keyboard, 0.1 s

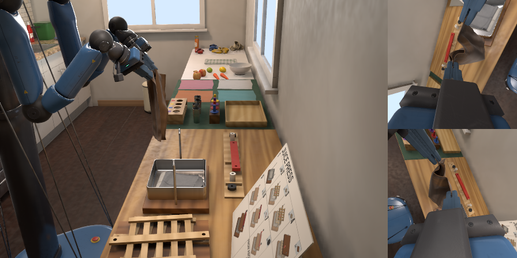R -174 315 1245, 57 64 51, 82 -50 -28, 2. L -169 319 1358, 62 71 -33, -77 63 -9, 2. Base. Camera 709, -1 40 92, 100 3 0

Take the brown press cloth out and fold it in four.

R> x2 L> x2 B 4 26 0.1
